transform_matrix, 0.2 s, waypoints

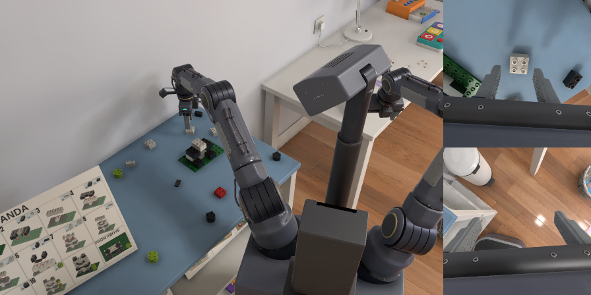R 509 -81 219, 37 13 -92, 33 -95 -1, 110. L 494 605 59, 0 0 -100, 97 25 0, 48. Base. Camera -766 27 1193, 69 24 -68, 30 -95 -3
right matrix: 0.872 0.326 0.366 0.509 0.298 -0.945 0.131 -0.081 0.388 -0.005 -0.921 0.219; gripper: 0.110
left matrix: -0.247 0.969 -0.004 0.494 0.969 0.247 0.001 0.605 0.002 -0.004 -1.000 0.059; gripper: 0.048
base: 0.000 0.000 0.000

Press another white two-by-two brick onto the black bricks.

right matrix: 0.872 0.326 0.365 0.509 0.298 -0.945 0.132 -0.082 0.388 -0.006 -0.922 0.219
left matrix: -0.250 0.968 0.002 0.497 0.968 0.250 0.005 0.607 0.004 0.003 -1.000 0.056
base: 0.000 0.000 -0.001
